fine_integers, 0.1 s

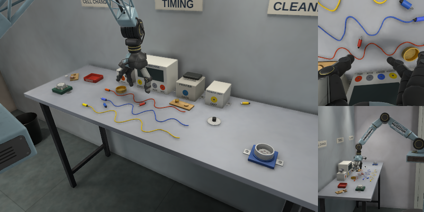R 756 168 84, 0 0 -100, 1 100 0, 95, tips 0 -61 176, 30 125 157, 0 57 178, -30 125 157. Camera 83 -614 578, 62 59 -52, 67 -74 -5
75585,16772,8420,109,31395,-58,9468,0,-6053,17615,3034,12460,15677,0,5745,17817,-3034,12492,15664

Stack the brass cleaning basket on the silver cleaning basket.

75792,22385,8306,89,31370,-6,9454,0,-6004,17617,3034,12494,15685,0,5787,17816,-3034,12413,15653
